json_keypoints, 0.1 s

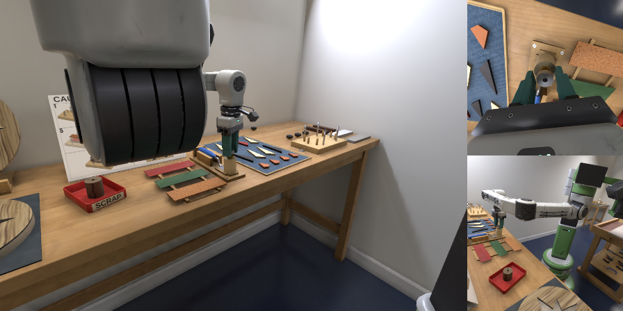R 385 -533 95, 1 0 -100, 21 98 0, 38. Base. Camera 176 213 367, 24 -91 -35, -97 -26 2
{"arm": {"points": [383.9, -532.3, 214.9, 378.3, -561.1, 95.0, 390.7, -504.3, 94.9]}, "base": [0.0, 0.0, 0.000]}

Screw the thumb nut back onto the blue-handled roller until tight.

{"arm": {"points": [383.9, -532.8, 215.6, 392.3, -560.9, 95.7, 377.0, -504.8, 95.5]}, "base": [0.1, -0.1, 0.000]}
